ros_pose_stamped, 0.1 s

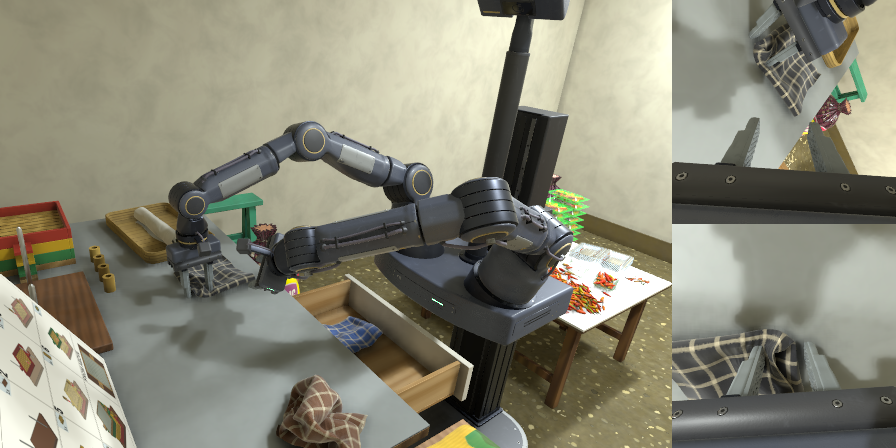R 652 -265 795, -5 0 -100, 100 1 -5, 42. L 566 -131 882, -1 -80 -60, -56 -49 67, 51. Base. Camera 997 675 1390, -57 -72 -39, -80 59 7
right_pose: {position: {x: 0.6517, y: -0.2648, z: 0.7954}, orientation: {x: -0.703, y: -0.711, z: 0.018, w: 0.020}}
right_gripper: {position: 0.0417}
left_pose: {position: {x: 0.5656, y: -0.1314, z: 0.8816}, orientation: {x: 0.855, y: -0.263, z: 0.124, w: 0.429}}
left_gripper: {position: 0.0505}
base: {forward: 0.0000, left: 0.0000, turn_left: 0.000}

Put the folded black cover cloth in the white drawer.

right_pose: {position: {x: 0.6510, y: -0.2641, z: 0.7953}, orientation: {x: -0.703, y: -0.711, z: 0.018, w: 0.020}}
right_gripper: {position: 0.0337}
base: {forward: -0.0001, left: 0.0000, turn_left: 0.000}
